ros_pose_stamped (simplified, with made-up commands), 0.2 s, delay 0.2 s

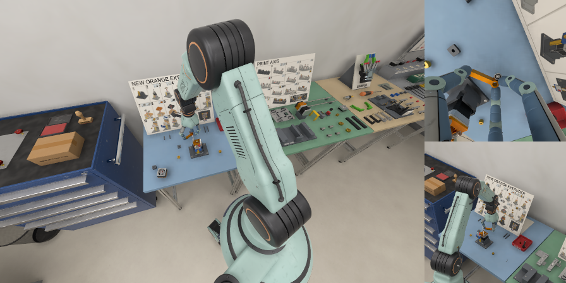R 488 -66 52, 0 0 -100, 6 -100 0, 37, tips 0 -53 147, 11 7 148, -11 7 147. Base. Camera 28 164 678, 45 -36 -82, -63 -77 0
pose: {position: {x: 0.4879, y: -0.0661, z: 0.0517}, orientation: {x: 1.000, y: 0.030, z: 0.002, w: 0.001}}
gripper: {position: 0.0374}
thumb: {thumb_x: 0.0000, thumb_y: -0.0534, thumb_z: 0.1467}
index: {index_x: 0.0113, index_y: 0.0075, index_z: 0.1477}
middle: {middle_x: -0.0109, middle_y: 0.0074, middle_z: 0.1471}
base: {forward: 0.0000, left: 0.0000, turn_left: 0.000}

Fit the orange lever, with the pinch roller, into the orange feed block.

pose: {position: {x: 0.4878, y: -0.0660, z: 0.0868}, orientation: {x: 0.962, y: 0.272, z: 0.003, w: 0.001}}
gripper: {position: 0.0226}
thumb: {thumb_x: 0.0000, thumb_y: -0.0486, thumb_z: 0.1466}
index: {index_x: 0.0098, index_y: 0.0033, index_z: 0.1464}
middle: {middle_x: -0.0101, middle_y: 0.0054, middle_z: 0.1464}
base: {forward: -0.0001, left: 0.0001, turn_left: 0.000}
